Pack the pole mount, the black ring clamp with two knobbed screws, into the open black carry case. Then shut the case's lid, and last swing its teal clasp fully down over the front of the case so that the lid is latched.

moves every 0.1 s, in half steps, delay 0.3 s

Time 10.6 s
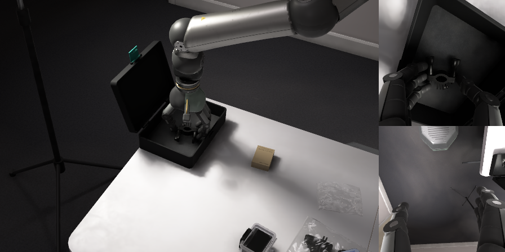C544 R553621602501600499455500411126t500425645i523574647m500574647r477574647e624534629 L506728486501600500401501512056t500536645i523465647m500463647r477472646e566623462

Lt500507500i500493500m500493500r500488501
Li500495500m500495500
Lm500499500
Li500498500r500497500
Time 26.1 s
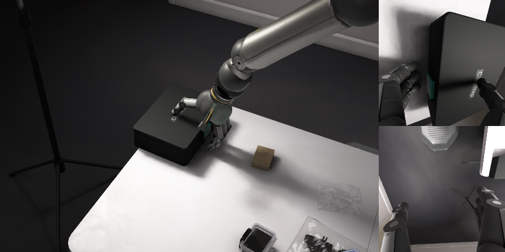C544 R553620603501600499455500411126t500425645i523574647m500574647r477574647e623534628 L514724480467593517418463543109t500577638i523448647m500450646r477450646e577600436

Lt500474511i500498500
Lt500471510
Lt500469509
L511528495t500468509
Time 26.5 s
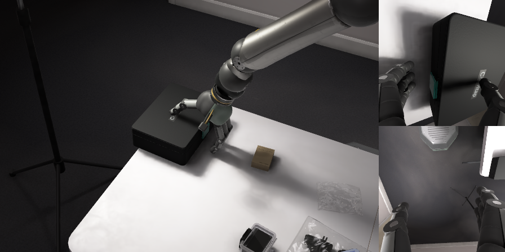C544 R553620603501600499455500411126t500425645i523574647m500574647r477574647e623534628 L514724480468593517418463543125t500581639i523439646m500439646r477439646e577600436

L511522495t500468508
L509514496t500468507
L505506497t500468506
L506496499t500469505
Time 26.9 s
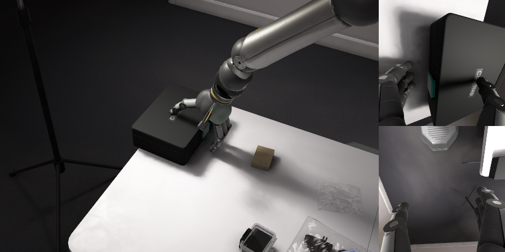C544 R554620603501600499455500411126t500425645i523574647m500574647r477574647e623534629 L513723480467593518418462543121t500577642i523438646m500438646r477438646e577600436

L510488497491500487500t500471504
L513478494491500491500
L520460490489498496500t500483501
L529442487487496502500t500493500
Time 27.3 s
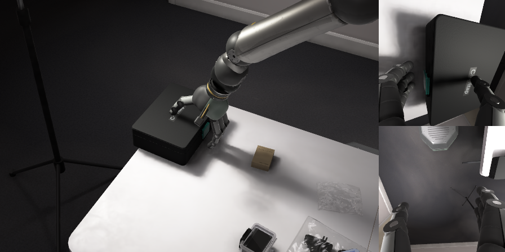C544 R553621603501600499455500411126t500425645i523574647m500574647r477574647e624534629 L511720481469594517417465544109t500565646i523438646m500438646r477438646e576599436

L540426482486494507500t500512498
L551424477487494509500t500518497
L551432477488496511500t500517497
L546440479489496510500
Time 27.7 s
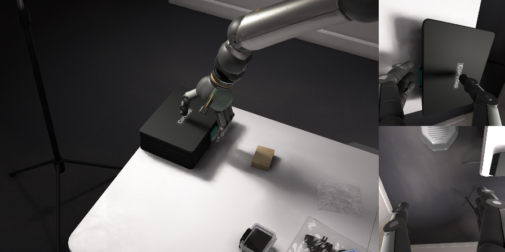C544 R553621602501600500455500411126t500425645i523574647m500574647r477574647e624534629 L515712479470595510416469544088t500544648i523438646m500438646r477438646e580595432

L535456485492496506500
L522472491495498503500t500503499
L513486496496498502500
hold
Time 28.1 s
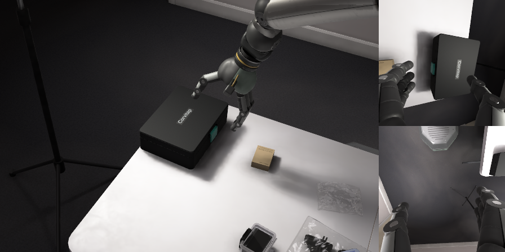C544 R553620603501600499455500411126t500425645i523574647m500574647r477574647e624534629 L525697474462593500417466544105t500561646i523438646m500438646r477438646e591589423

hold
hold
hold
hold
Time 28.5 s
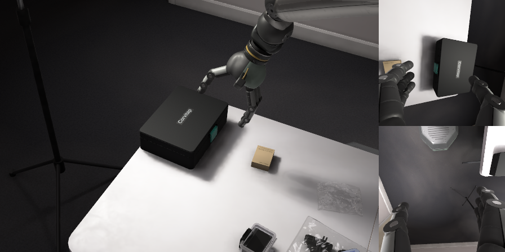C544 R553621603501600499455500411126t500425645i523574647m500574647r477574647e624534629 L528693472461592497417466544107t500563645i523438646m500438646r477438646e594588421

L503500501
hold
hold
hold
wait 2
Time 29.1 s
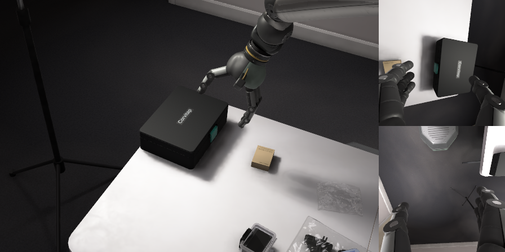C544 R553621602501600499455500411126t500425645i523574647m500574647r477574647e624534629 L528694472461592497417466544108t500563645i523438646m500438646r477438646e594588421

hold
hold
hold
hold
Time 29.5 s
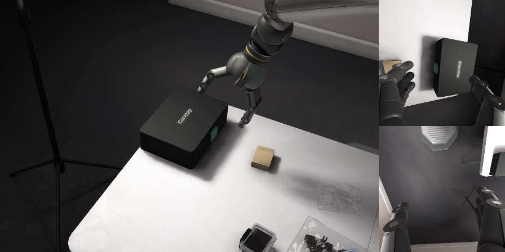C544 R553621602501600499455500411126t500425645i523574647m500574647r477574647e624534629 L528694472461592497417466544108t500563645i523438646m500438646r477438646e594588421

hold
hold
hold
hold
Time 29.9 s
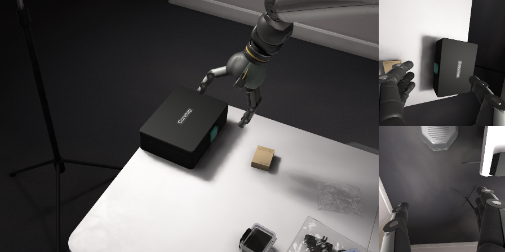C544 R553621602501600499455500411126t500425645i523574647m500574647r477574647e624534629 L528694472461592497417466544108t500563645i523438646m500438646r477438646e594588421

done
